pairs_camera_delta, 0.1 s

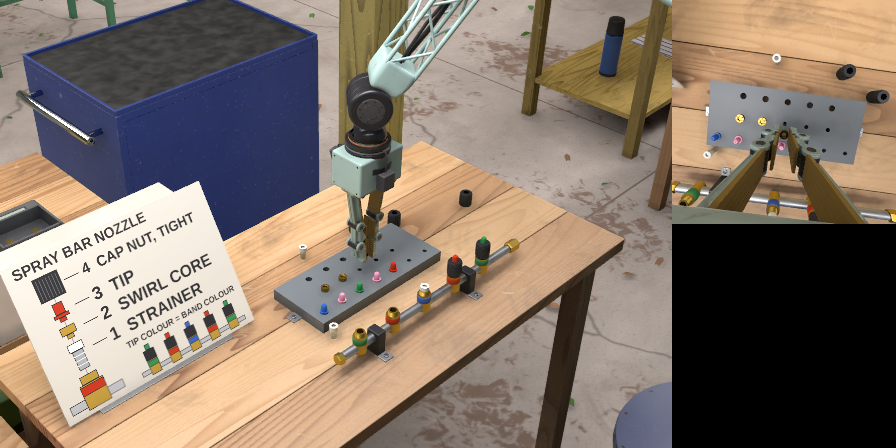R 59 49 1969, -1 82 57, 72 -39 58, 17. Base. Camera 1248, 0 -82 -57

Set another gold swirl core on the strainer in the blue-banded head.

position x=+21 y=-9 z=-34 rotation rx=+0.1 ry=+0.2 rz=-0.4 grip=-5 | base forward=+0 left=+0 turn_left=+0.0
